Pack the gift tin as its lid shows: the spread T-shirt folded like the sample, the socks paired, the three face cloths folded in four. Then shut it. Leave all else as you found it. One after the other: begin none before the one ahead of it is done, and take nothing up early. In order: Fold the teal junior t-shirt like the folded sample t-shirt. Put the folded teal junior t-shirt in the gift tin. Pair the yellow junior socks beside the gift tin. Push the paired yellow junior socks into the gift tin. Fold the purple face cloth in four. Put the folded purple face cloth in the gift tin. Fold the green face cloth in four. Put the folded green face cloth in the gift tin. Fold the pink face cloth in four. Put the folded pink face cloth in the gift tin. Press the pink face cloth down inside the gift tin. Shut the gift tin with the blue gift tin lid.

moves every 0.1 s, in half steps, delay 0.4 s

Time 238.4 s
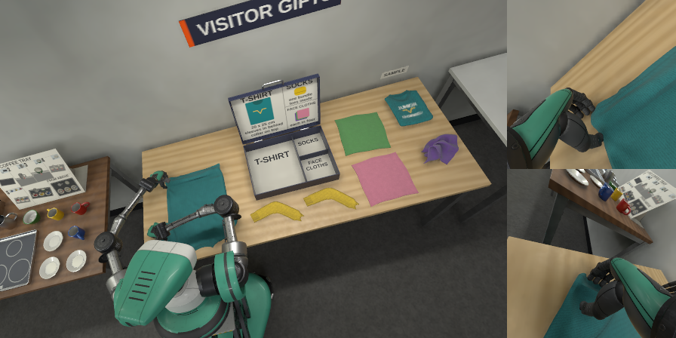C560 R313858351500600500404500529041t515517625i521573626m504574625r488574621l472577609e419797369 L307858435500600500515500401042t514484624i521427625m504427625r488426622l472425609e280799331

R504504501t500506499i500493499m500495500r500496500l500495500 L500504497t501495500i500505500m500505500r500506500l500505500
R506504499t500506500i500494500m500495500r500496500l500494500 L498504496t501495500i500505500m500505500r500506500l500505500
Rm500496500r500496500l501494500 L498504496t501495500i500505500m500505500r500506500l500505500
R504504498t500504500i500495500m500496500r500496500l501494500 L500504497t501495500i500505500m500505500r500506500l500505500
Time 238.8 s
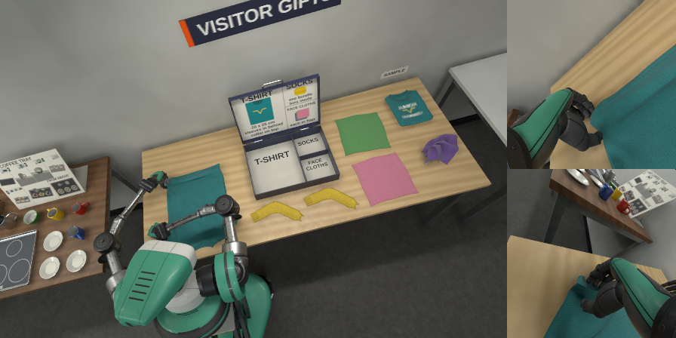C560 R314858351500600500404500529029t515522625i521565626m504567625r488569621l472572610e419797369 L307858434500600500515500401033t514481624i521433625m504433625r488434622l472431609e280799331

Rt500506500i500494500m500496501r500496500l500494500 L500504497t500494500i500506500m500505500r500506500l500505500
R503504500t500506500i500494500m500496501r500496500l500494500 L500504497t500494500i500506500m500505500r500506500l500505500
R506504499t500506500i500494500m500495500r500496500l500494500 L500504497t500494500i500506500m500505500r500506500l500505500
Rt500506500i500494499m500494500r500496500l500494500 L500504497t501493500i500506500m500505500r500506499l500505500
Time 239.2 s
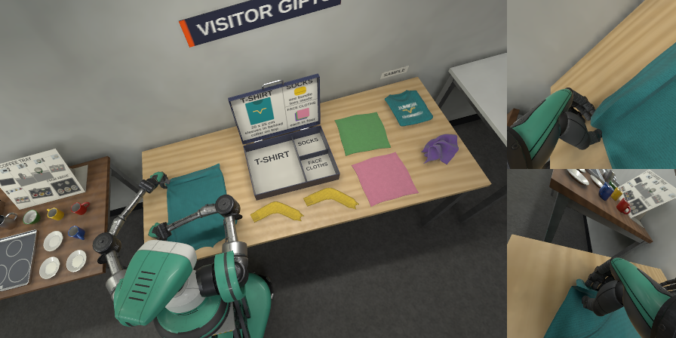C560 R315858351500600500404500529018t515527625i521558626m504561625r488563621l472564610e420797369 L307858433500600500515500401023t515477624i521439626m504439625r488441622l472437609e279799331

R506504499t500507500i500494499m500495500r500496500l500494500 L500504497t501493500i500506499m500506500r500505499l500505500
Rt500507500m500495500r500496500l500494500 L498504496t501493500i500507498m500506500l501505500
R503506500t500509499m500494500r500495500l500495499 L498504496t500493500m500505500l501505500
R503506500t500506499m500496500r500495500 Lt500493499
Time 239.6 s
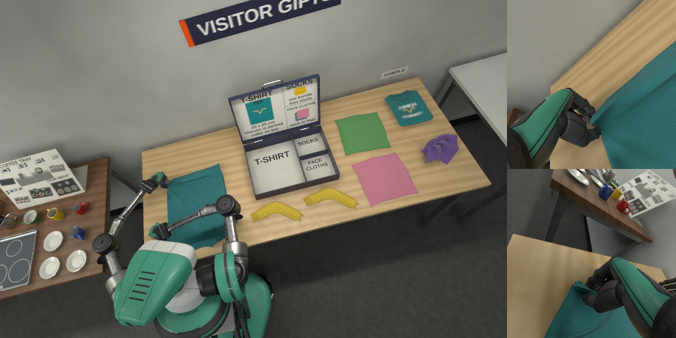C560 R316858351500600500404500529006t515533625i522552626m504556625r488559621l472557610e421797369 L307858432500600500515500401011t514472625i521446626m504446626r487449622l472444609e279799330

Rt502518494i498491496m500495497r500493500 Lt500492499
Rt503530488i497485493m501493495 Lt501490497m500503498
Rt505538482i497480491m501490494 Lt502479492i498510496m501505497
Lt504469486i497517493m501508496
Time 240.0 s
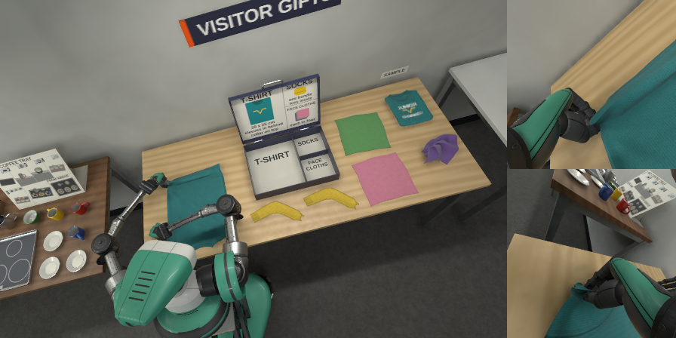C560 R316857350500600500404500529001t515535626i522550626m504551627r488553622l472550609e421796369 L307858432500600500515500401000t515466625i522450625m504452626r487453621l473450609e278798330

Ri495483492 Lt504468485i497519491m501507496
hold
Rt506536483
Ri498481491
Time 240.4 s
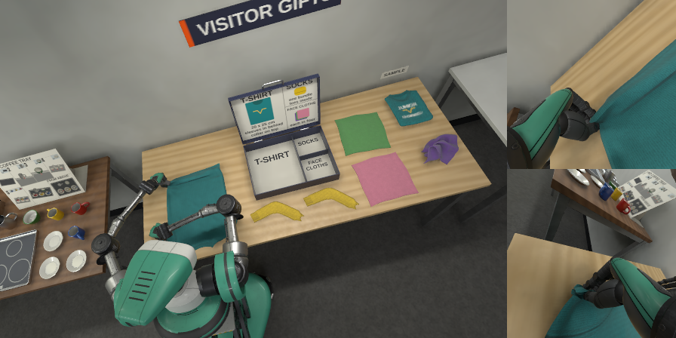C560 R316858350500600500404500529000t514536626i523548625m504551626r488548622l472549609e421797369 L308858432500600500515500401000t515462624i521449626m504455624r487453621l473451609e278799330

Li496520491
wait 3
R503498500 L497498500
R506490499 L497492500
R506480499 L500484500
R508470499e510480501 L504478501
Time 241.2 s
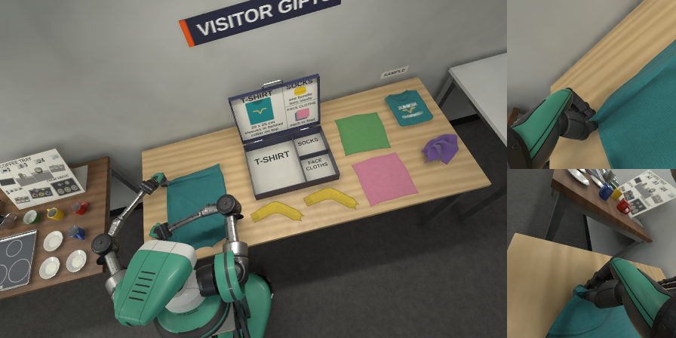C560 R316858350500600500404500529000t513537625i522549625m504551626r488547622l472549609e421797369 L308858432500600500515500401000t514460624i521448626m504456624r487453621l473451609e278799330

R512464502e514476502 L506474502
R514464502e517478501 L506474502
R517466501e517482501 L507478504
R516466503e520482501 L509476505
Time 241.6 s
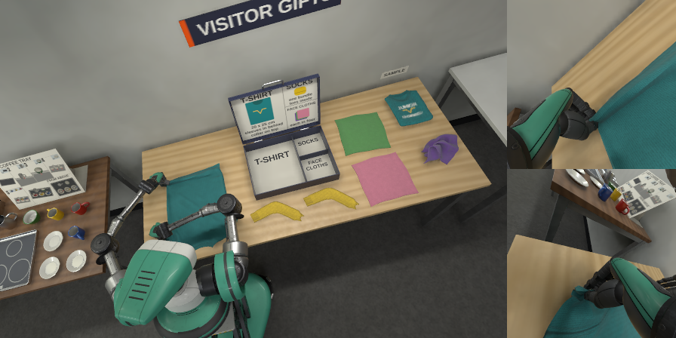C560 R318854351500600500404500529000t513537625i522549625m504551626r488547622l472549609e423794369 L308856432500600500515500401000t514460624i521448626m504456624r487453621l473451609e278797330

R520470504 L510480503500502500500
R522470505 L513480503500504500500
R526470506 L517482504500504500500
R529470506 L520482504500504500500
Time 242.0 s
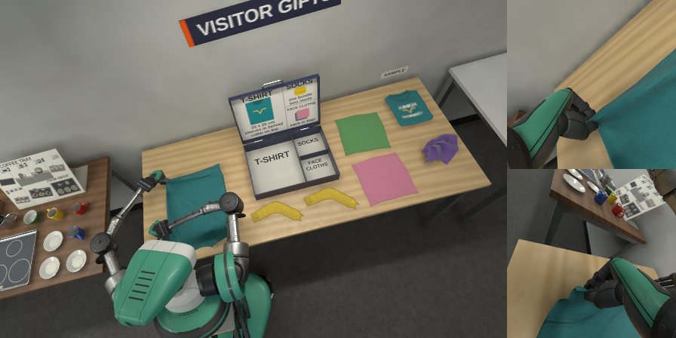C560 R321847351500600500404500529000t513537625i522549625m504551626r488547622l472549609e427790369 L309851433500600500515500401000t514460624i521448626m504456624r487453621l473451609e279795330

R530472507 L522482505500504500500
R533476507 L525484505500506500500
R533482507 L526488506e515490510
R535486508 L523492506500504500500e515490510
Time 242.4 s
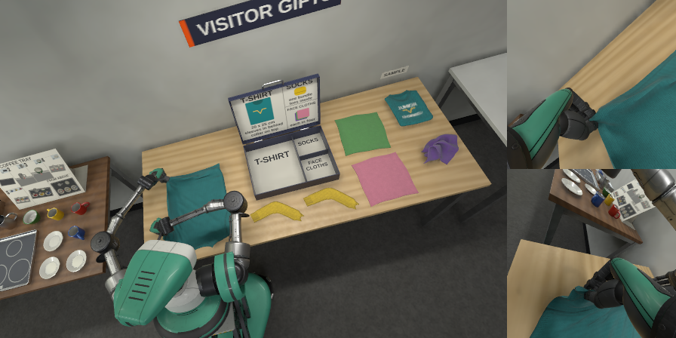C560 R326841353500600500404500530000t513537625i522549625m504551626r488547622l472549609e433787369 L312847434500600500512500401000t514460624i521448626m504456624r487453621l473451609e280794332

R535490508 L523494506500504500500
R535496508 L526498506500506500500
R535500508 L526500506
R538502508e540498492 L526500506500504500500
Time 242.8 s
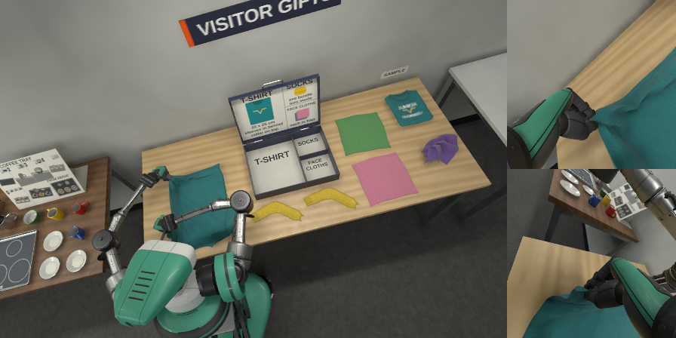C560 R333836354500600500404500529000t513537625i522549625m504551626r488547622l472549609e440786369 L317844435500600500509500400000t514460624i521448626m504456624r487453621l473451609e283792333

R540502508e545500490 L526500506500506500500
R539502509e543502489 L528498507500506500500
R536500509e541502488 L528498507501504498500
R538504508e540502486 L526500506501504498500
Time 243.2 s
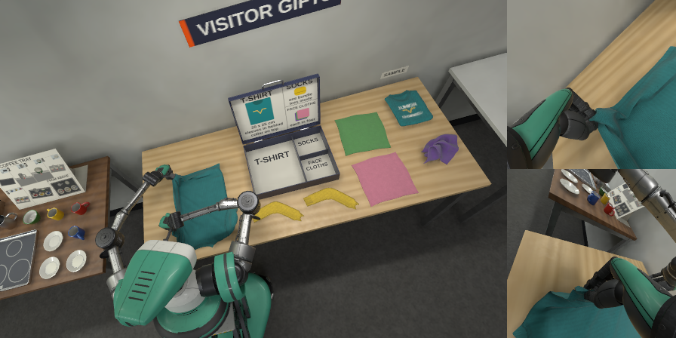C560 R341836356500600500404500529000t513537625i522549625m504551626r488547622l472549609e449786367 L323844436500600500506500400000t514460624i521448626m504456624r487453621l473451609e286793336

R536506507 L522502505502504501500
R533510507 L520504507502504501500
R532516506 L522506505500504500500
R532522506 L519510505
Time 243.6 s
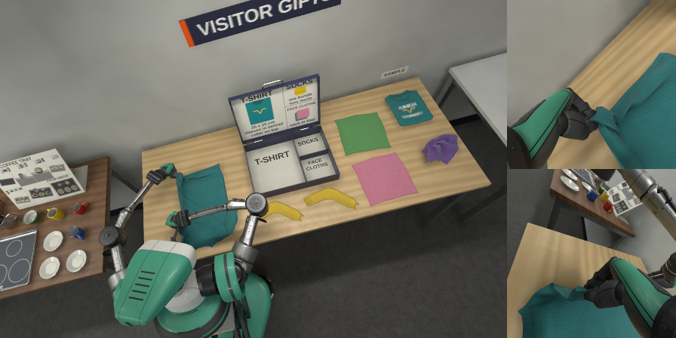C560 R349837358500600500404500530000t513537625i522549625m504551626r488548622l472549609e457787364 L329844438501600500502500400000t514460624i521448626m504456624r487453621l473451609e290793338

R532526506 L517512504500502500500
R529528506 L517514504
R527528505 L516516506500502500500
R526528506 L519516505500504500500
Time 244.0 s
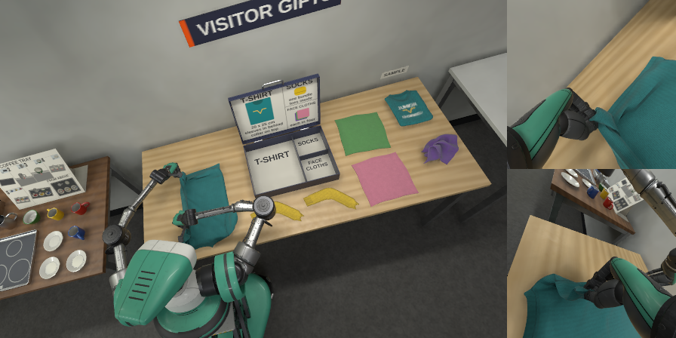C560 R356840360500600500404500529000t513537625i522549625m504551626r488548622l472549609e465789361 L333846439500600500499500400000t514460624i521448626m504456624r487453621l473451609e293794339

R525528505 L519516505
R523530504 L516516506
R517528504 L513516503
R513524503 L510514503500502500500
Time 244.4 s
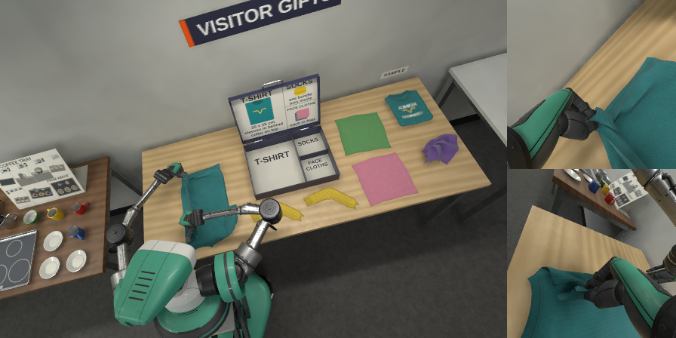C560 R362846361500600500404500529000t513537625i522549625m504551626r488548622l472549609e471792358 L337849440500600500497500400000t514460624i521448626m504456624r487453621l473451609e297796341

R512518502500502500500 L507512504
R507512501 L506508502
R503506500
hold
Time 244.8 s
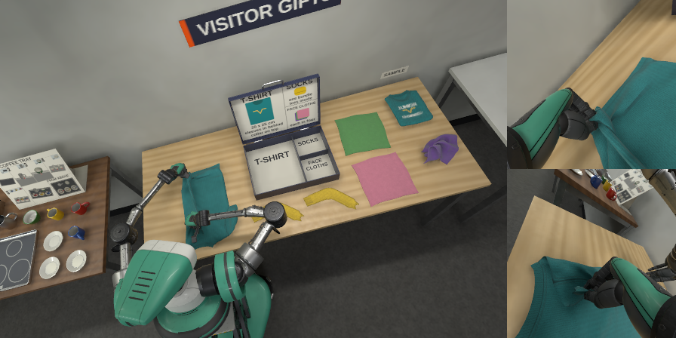C560 R366852362500600500404500529000t513537625i522549625m504551626r488548622l472549609e474795356 L340852441500600500496500400000t514460624i521448626m504456624r487453621l473451609e300797342

L500500500
hold
hold
R498494499 L498496499
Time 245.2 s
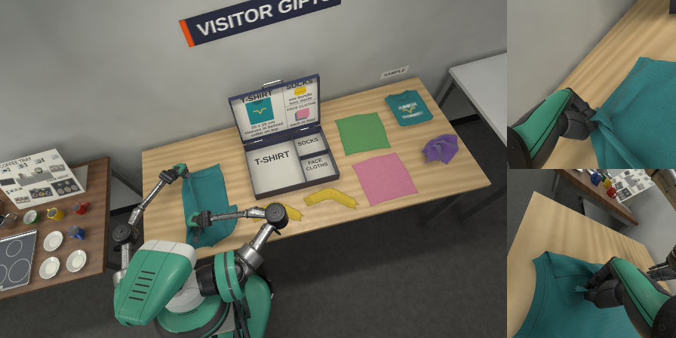C560 R366853362500600500405500530000t513537625i522549625m504551626r488548622l472549609e475796355 L340854442500600500496500400000t514460624i521448626m504456624r487453621l473451609e300798342

R496490499e497488503 L496492499
R494486498 L493488499
R491482498 L491488498
R488482495 L490488497
R485484496 L488490498
R483490496 L487492497
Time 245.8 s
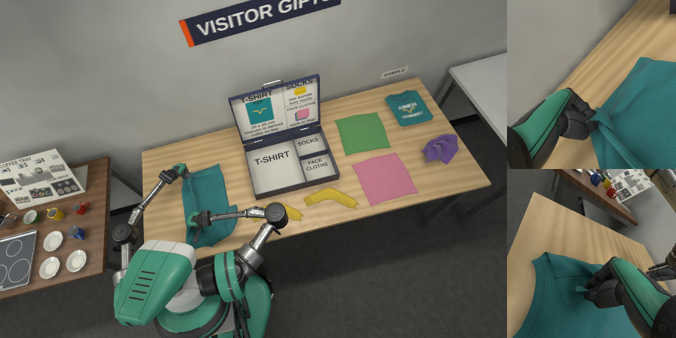C560 R366852362500600500405500530000t513537625i522549625m504551626r488548622l472549609e474794356 L340853441500600500496500400000t514460624i521448626m504456624r487453621l473451609e300798342

R483494496 L487496497
R478498495 L484498497e488492495
R477500494 L483502499
R481504495 L484504500
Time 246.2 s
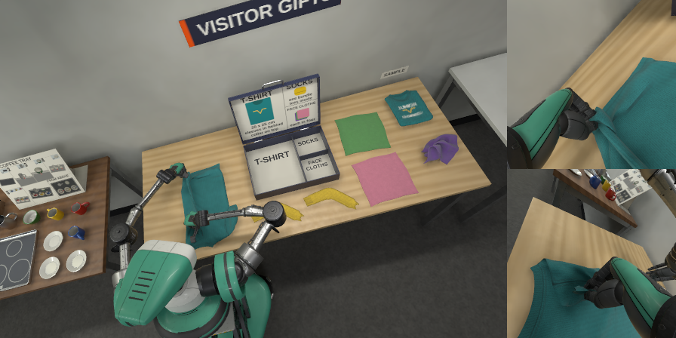C560 R363849361500600500405500530000t513537625i522549625m504551626r488548622l472549609e472793358 L338851441500600500496500400000t514460624i521448626m504456624r487453621l473451609e298797341

R487506497 L490508499
R496512499 L494508501
R500516497 L499510502
R501518498 L500510503
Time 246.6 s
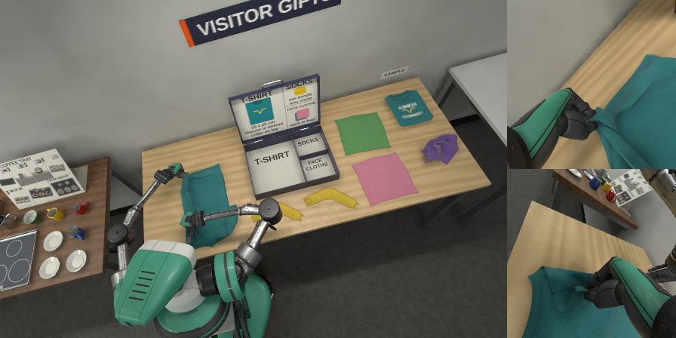C560 R359849360500600500405500530000t513537625i522549625m504551626r488548622l472549609e467794360 L334851441500600500496500400000t514460624i521448626m504456624r487453621l473451609e296796340

R500516500 L502510501
R500514500 L500510500
R498510499 L500508500
R500506497
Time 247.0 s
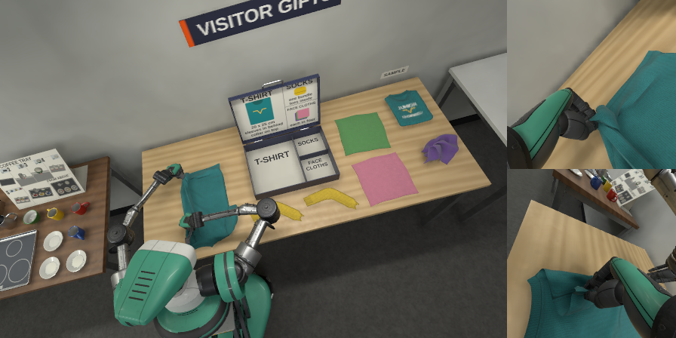C560 R358852360500600500405500530000t513537625i522549625m504551626r488548622l472549609e466795361 L333853441500600500496500400000t514460624i521448626m504456624r487453621l473451609e296797340

hold
hold
hold
R500498500
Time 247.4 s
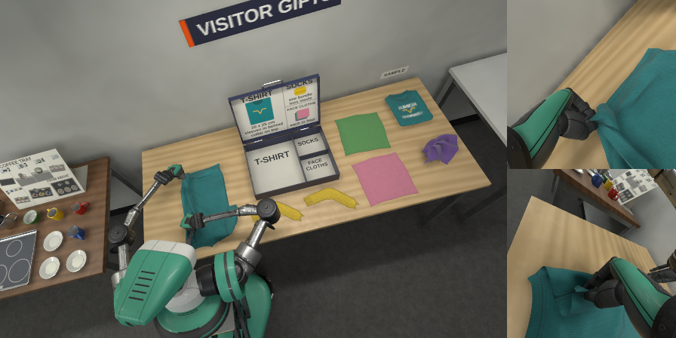C560 R358854360500600500405500530000t513537625i522549625m504551626r488548622l472549609e466796361 L333855441500600500496500400000t514460624i521448626m504456624r487453621l473451609e296798340

R497492500 L496496499
R493484499 L494490498
R485474496 L493484496502498501500
R482468493e482480509 L491480495
R480464493e478476510 L487480494500498500500
